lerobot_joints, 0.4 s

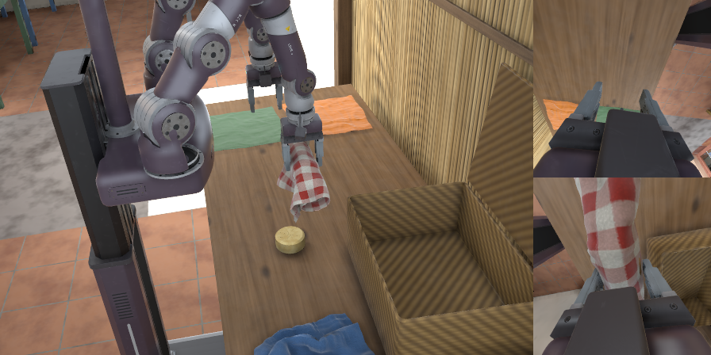R joints -23 40 -7 130 0 16 -66, 369 -58 274, 1 1 -100, 100 -3 1, 71. L joints 6 19 9 137 -1 16 -97, 321 219 311, -1 0 -100, -100 3 1, 69. Torso joints 889. Base. Camera 144 -1234 1011, 9 83 -54, 98 -16 -8
{"right_j1.pos": -22.8, "right_j2.pos": 40.4, "right_j3.pos": -7.0, "right_j4.pos": 129.6, "right_j5.pos": 0.5, "right_j6.pos": 16.4, "right_j7.pos": -66.2, "right_grip.pos": 75, "left_j1.pos": 6.3, "left_j2.pos": 19.3, "left_j3.pos": 8.5, "left_j4.pos": 136.8, "left_j5.pos": -1.2, "left_j6.pos": 15.8, "left_j7.pos": -96.7, "left_grip.pos": 73, "t1.pos": 889.2, "forward.pos": 0.0, "left.pos": 0.0, "turn_left.pos": 0.0}

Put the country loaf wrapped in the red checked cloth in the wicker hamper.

{"right_j1.pos": -22.8, "right_j2.pos": 40.3, "right_j3.pos": -7.0, "right_j4.pos": 129.6, "right_j5.pos": 0.5, "right_j6.pos": 16.5, "right_j7.pos": -66.2, "right_grip.pos": 73, "left_j1.pos": 6.2, "left_j2.pos": 19.3, "left_j3.pos": 8.5, "left_j4.pos": 136.8, "left_j5.pos": -1.2, "left_j6.pos": 15.8, "left_j7.pos": -96.6, "left_grip.pos": 73, "t1.pos": 889.3, "forward.pos": 1.8, "left.pos": -6.6, "turn_left.pos": 0.0}
